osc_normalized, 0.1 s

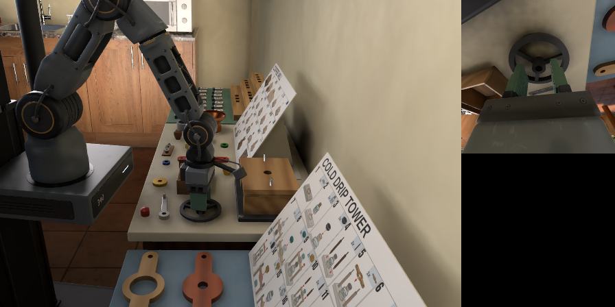R 421 -1 35, 0 0 -100, -4 -100 0, 42. Base. Camera 572 -840 547, -9 91 -41, 99 11 3

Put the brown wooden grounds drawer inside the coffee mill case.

[0.001, -0.003, -0.012, 0.006, 0.002, -0.006, 0.96, 0.000, 0.000, 0.000]
